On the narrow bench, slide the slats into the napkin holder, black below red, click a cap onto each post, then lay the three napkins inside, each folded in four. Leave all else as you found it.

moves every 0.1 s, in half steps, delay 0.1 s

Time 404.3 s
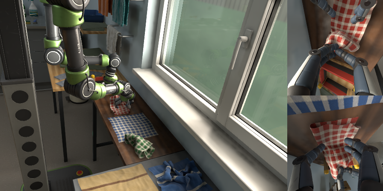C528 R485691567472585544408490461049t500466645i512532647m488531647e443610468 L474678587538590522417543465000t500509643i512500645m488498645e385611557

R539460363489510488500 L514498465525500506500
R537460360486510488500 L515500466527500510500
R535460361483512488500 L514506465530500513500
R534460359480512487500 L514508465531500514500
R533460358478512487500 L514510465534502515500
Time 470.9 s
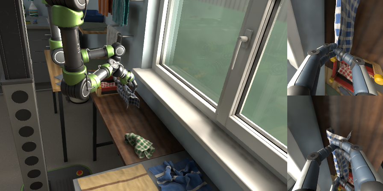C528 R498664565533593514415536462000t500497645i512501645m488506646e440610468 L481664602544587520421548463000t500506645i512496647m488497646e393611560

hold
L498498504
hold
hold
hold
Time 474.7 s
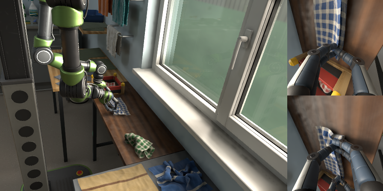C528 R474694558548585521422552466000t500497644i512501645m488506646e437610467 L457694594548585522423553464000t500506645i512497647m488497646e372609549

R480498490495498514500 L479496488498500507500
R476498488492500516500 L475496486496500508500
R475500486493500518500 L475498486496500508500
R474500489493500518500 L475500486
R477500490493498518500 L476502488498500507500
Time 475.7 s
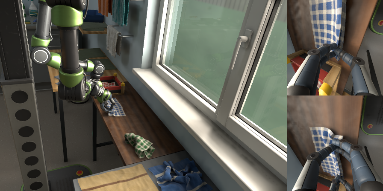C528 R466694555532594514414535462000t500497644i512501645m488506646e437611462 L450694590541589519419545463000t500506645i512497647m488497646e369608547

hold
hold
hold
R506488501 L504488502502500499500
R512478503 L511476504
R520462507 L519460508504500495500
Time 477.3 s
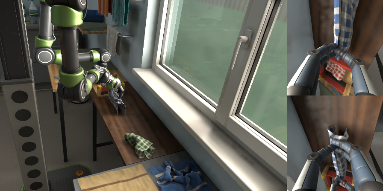C528 R480673561532594514414535462000t500497644i512501645m488506646e438611462 L463673597547585522422552465000t500506645i512497647m488497646e375609550

R557462522501500494500 L556460525500500503500
R559468525501500494500 L560470527
R562478526502500493500 L563478527498500504500
R560486527 L562486526498500504500
R556494525504500495500 L558492524498500504500
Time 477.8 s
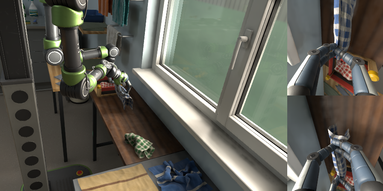C528 R491666566535593515415538462000t500497644i512501645m488506646e439610467 L475666602546586521422551464000t500506645i512497647m488497646e386611557

R546498518 L546498518
R535500514502500496500 L535500514500500503500
R520502507 L520500507
hold
L503500500
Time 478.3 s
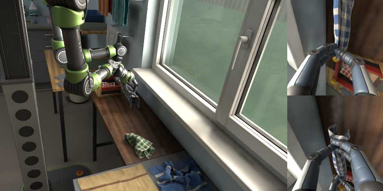C528 R500666570537591516416540463000t500497644i512501645m488506646e441610472 L484666606544587520420549464000t500506645i512497647m488497646e396611562

hold
hold
L499498498
hold
hold
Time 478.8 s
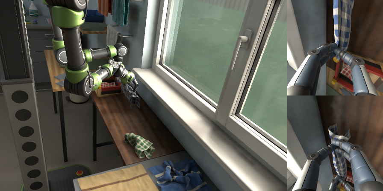C528 R501666571537591516417541463000t500497644i512501645m488506646e441610473 L484666606544587520420548464000t500506645i512497647m488497646e397611562

R498502497 L498504497
R498510497502500499500 L496512498
R494524495502500496500 L493524498500500497500
R491536494 L489536496
R484544492502500493500 L484544492501500494500
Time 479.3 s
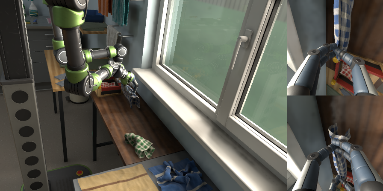C528 R501667570538591517417541463000t500497644i512501645m488506646e441610473 L484667606544587521420549464000t500506645i512497647m488497646e396611562

R477546490504500492500 L479546488501500494500
R470544487506500491500 L473542488502500493500
R466540485506500491500 L468540484504500492500
R464538482504500489500 L464538482504500492500
R463536480504500489500 L461536482504500492500
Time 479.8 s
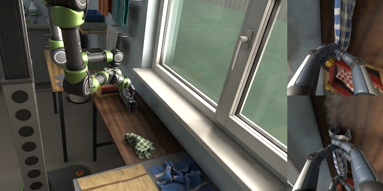C528 R497676569543588519419547465000t500497644i512501645m488506646e440610471 L480676605547585521422552464000t500506645i512497647m488497646e391611559

R462536479504500489500 L461534482504500492500
R461536482506500488500 L461534482504500492500
R461536482506500488500 L461534482504500492500
R461534482506500488500 L461534482506500491500
R461534482504500489500 L460534480504500489500
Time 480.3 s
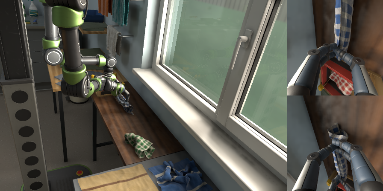C528 R490683565549584522423554466000t500497644i512501645m488506646e439610469 L473683601552582524425557466000t500506645i512497647m488497646e382610555

R458534481504500489500 L457534480504500489500
R458532481504500489500 L458532481504500489500
R458532481506498488500 L457532480504500489500
R457530480506498488500 L457530480504500492500
R456528478504500489500 L456528478504500492500
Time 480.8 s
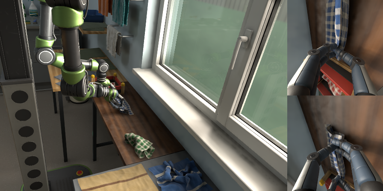C528 R482690562556579524427561468000t500497644i512501645m488506646e437610470 L465690598557578526429563468000t500506645i512497647m488497646e374609550

R457524480504500492500 L457524480504500492500
R458518481502500493500 L457518480504500492500
R464514482502500496500 L462512483
R471510484 L469508486502500496500
R479506488502500499500 L480504490
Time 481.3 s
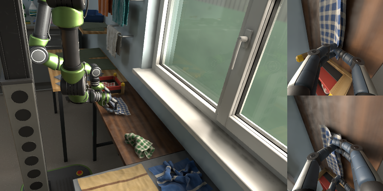C528 R474694558560575527431566470000t500497644i512501645m488506646e436610472 L457695594561574528433567469000t500506645i512497647m488497646e366607545

hold
hold
hold
hold
Rt500528481m500475487 Lt500470480i500524486
Rt500517489i500490494m500485492 Lt500480488i500514492m500512493
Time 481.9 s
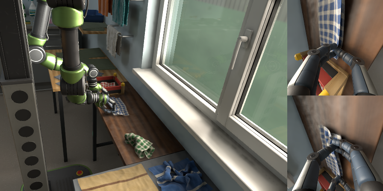C528 R471695557561575527432567470000t500497644i512501645m488506646e435610471 L455695593562573528433568469000t500506645i512497647m488497646e364606544

Rt500497498i500506499m500501498 Lt500500497i500496498m500495499
Rt500484501i500517501m500512500 Lt500513500i500485500m500485501
Rt500481502i500518502m500514501 Lt500515501i500483501m500484502
Rt500483502i500514502m500513501 Lt500514502i500486501m500486501
Rt500493501i500506501m500506501 Lt500506501i500494501m500494501
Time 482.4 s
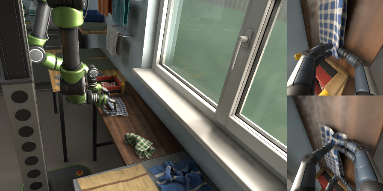C528 R471695557561575527432567470017t500482645i512516646m488516646e435610471 L455695593562573528433568469017t500518645i512484646m488484647e364606544

Rt500499500m500501500 Lt500502500i500499500m500499500
Rt500502500
Ri500502501
L499500498t500501501
hold
hold
Lt500502501
Ri500503501
Lt500503501
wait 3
R498494497498500504500 L499496498500500503500
R498484497494500509500i500504501 L496490498498500504500t500504501
R496474498493500518500 L496480498496500511500
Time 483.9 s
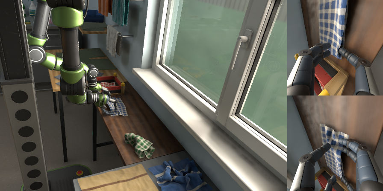C528 R471695557561575527431566470022t500480646i512519647m488520647e435610471 L455695593562574528433568469022t500519646i512480647m488481647e364606544

R498466501492498526500i500501500 L497472500494500515500t500502500
R503464508493496530500i500498499 L500468503493500518500t500499499
R508466511494494532500 L505466506492500519500t500498499
R512468516495494534500 L507468510492500519500
R514470519495494534500 L511468512492500519500
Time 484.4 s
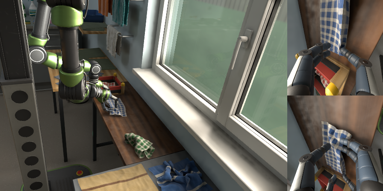C528 R471690558547585523422553466023t500480646i512520647m488520647e437611463 L454691593555580525427560467024t500521646i512480647m488481647e366606545

R514472519495494534500 L512470513492500519500t500499500
R514472519497494532500 L514470515492500519500
R513474518498494531500 L512472513492500519500
R513474518499496528500 L511476512493500518500
R511478514498496524500 L510478510494500515500
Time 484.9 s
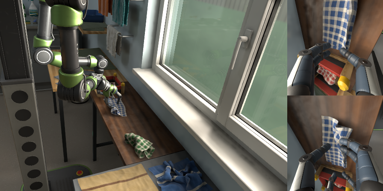C528 R473685561526594522414532461022t500480646i512519646m488520647e437611461 L456685596544588520420548464023t500520645i512480647m488481647e373609549

R508482511499498518500 L508484507496500511500
hold
hold
L499496498
hold
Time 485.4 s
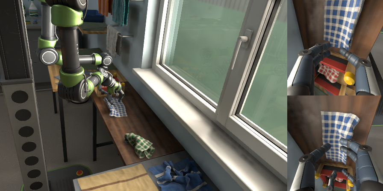C528 R475682564514597521411521459022t500480646i512519646m488520647e438611462 L458682597538591517417541462023t500520645i512480647m488481647e378610552

hold
hold
R499506496499500498500 L503506498500500503500
R498514491495502496500 L508514497498500504500
R498526484492502493500 L514524492498500507500
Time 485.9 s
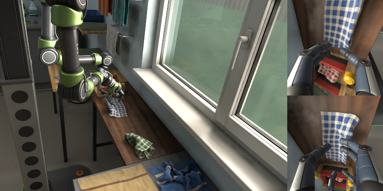C528 R475682563514597521411522460022t500480646i512519646m488520647e438611462 L458682597537591517417541462023t500520645i512480647m488481647e378610552

R497534480490504490500 L518532491498498507500
R498540474489506488500 L522538489496500508500
R498540474489506488500 L522540489496500508500
R499540478490504490500 L518540491
R498538484492504493500 L512538493498500504500
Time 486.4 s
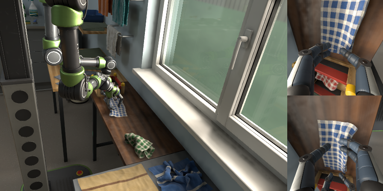C528 R475689559521597514411525461022t500480646i512519646m488520647e438611464 L462689596532593515415536461023t500520645i512480647m488481647e384610555

R497534490495502496500 L506532495
R498526494 L503526498
R498516497 L500516497
hold
R499502498
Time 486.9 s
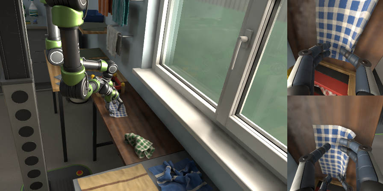C528 R475695558523597511411525461022t500480646i512519646m488519647e438611466 L463695595531594514415534461023t500520645i512480647m488481647e387611557

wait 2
R496500498 L494498499
R492498499 L490498500
R484498499 L484498499
R480498500 L480498500
R477498500 L477500500
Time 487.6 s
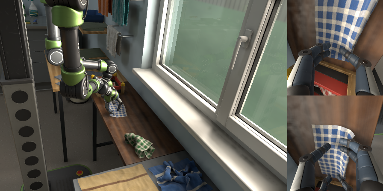C528 R474695558523597510412525461022t500480646i512519646m488519647e438611467 L462695595531594514415534461023t500520645i512480647m488481647e387611557

R477500500 L476500501500500503500
R476500501499500498500 L476498501
R476500501 L476498501
R478498501 L477498500500500500500
R480498500 L478500501
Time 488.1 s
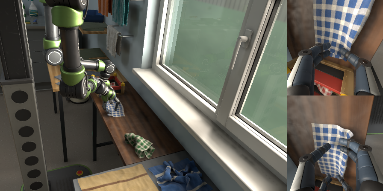C528 R470695558524597510412526461022t500480646i512519646m488519647e438610467 L458695596530594514414533461023t500520645i512480647m488481647e384611555

R483498500 L483498500
R486498501 L487498500
L492498499
hold
hold
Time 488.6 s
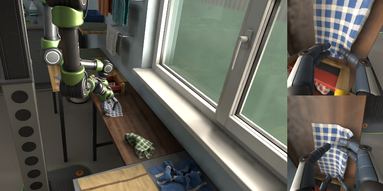C528 R467695558524597510412526461022t500480646i512519646m488519647e437610467 L455695596530594514414533461023t500520645i512480647m488481647e382610554

hold
R498492501504500505500t500495500i500504500m500504500 L499496498t500501500i500499500m500499500
R498484504507500510500t500487500i500512500m500512500 L500492500500502503500
R499476508513500518500t500488500 L501486502498504504500
R500470513520500523500 L502482503498506507500t500501500
R500472520523500528500 L504482505496508508500
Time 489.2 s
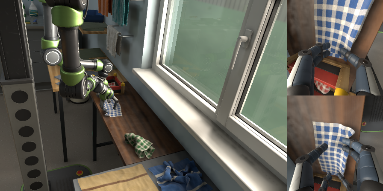C528 R466694559520597513411523461040t500470646i512528647m488528647e437611466 L455694596530595513414533461024t500521645i512480647m488480647e382610554

R498478527524502529500 L505484506496508511500
R497486532527504530500 L505490506496510511500
R496494535527504530500 L505494506497510512500
R496498535527506530500 L506498508497510512500
R496500535526506528500 L505500506497508512500
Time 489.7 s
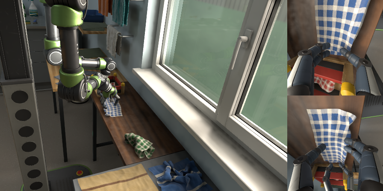C528 R466690565501596528407511466047t500467646i512531646m488531647e438611462 L456692597524597509410526466025t500522646i512480647m488480647e386611556

R495500534525508526500 L505502506496508511500
R496500531522506523500 L505502506496508511500
R496498525519506518500 L504502505497508510500
R497498520515504514500 L502502503
R498498511510504510500
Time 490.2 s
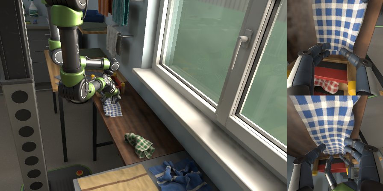C528 R464690572486589543404499470047t500467646i512531646m488531647e438611463 L457692599517598505406518470025t500522645i512480647m488480647e392611560

R499498506506502505500 L500500500
hold
hold
R499500498
hold
hold
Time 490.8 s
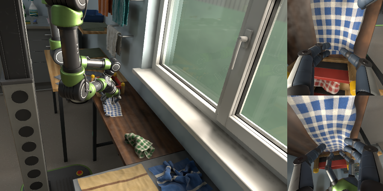C528 R464690574483586548404497472047t500467646i512531646m488531647e438611464 L457693599516599505406516471025t500522646i512480647m488480647e393611560

R497504500 L500502497500500503500
R497510500 L500504497498500507500
R497518500 L502510499496500511500
R498522501 L502514499495500514500
R497526502497498500500 L502516499495500514500
R497524502 L502514499497502512500
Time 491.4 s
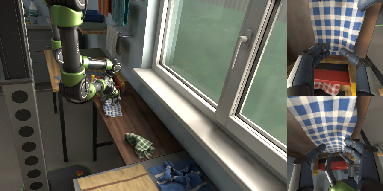C528 R464692574483586548404497472047t500467646i512531646m488531647e439611465 L457694599511599503405511471025t500522646i512480647m488480647e396611562

R497522500 L500512497497502512500
R497516500 L500508497
hold
L499502498500500503500
hold
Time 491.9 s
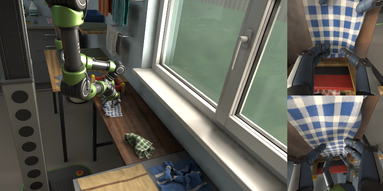C528 R464696575483587546404496471047t500467646i512531646m488531647e439610467 L457697599504600501404504472025t500522645i512480647m488480647e401610565

hold
hold
R499502498 L499504498
R499506498 L499506498
L499506498
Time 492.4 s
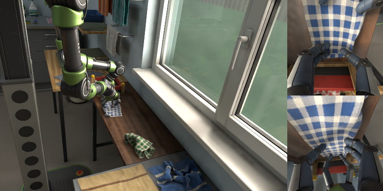C528 R464697575483587547404496471047t500467646i512531646m488531647e439610467 L457697599503600501404503472025t500522645i512480647m488480647e402610565

Ri500501501
hold
hold
L500506500498500501500
L500506500498500504500
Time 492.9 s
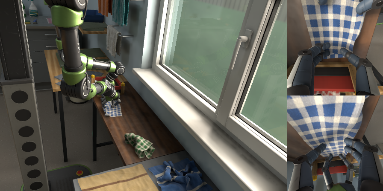C528 R464697575482587546404496471047t500467646i512531646m488531647e439610468 L457697599503600501404503472025t500521645i512480647m488480647e402610565

hold
Ri500502501 Lt500501501
L499506498
Lm500499500
R499504498
hold
Ri500502502
hold
